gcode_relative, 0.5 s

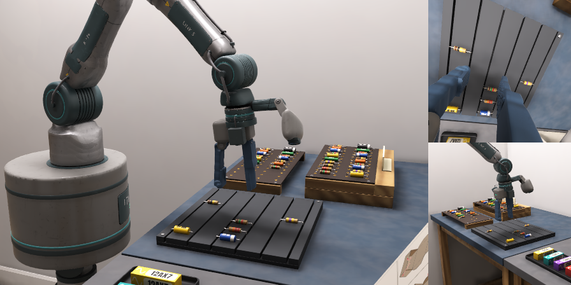R 497 -333 74, 12 -4 -99, 91 -39 13, 56. Camera 392 -1283 394, 3 97 -23, 100 -3 -1

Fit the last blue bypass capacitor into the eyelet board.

G91 G1 X-20.4 Y-107.3 Z-17.9
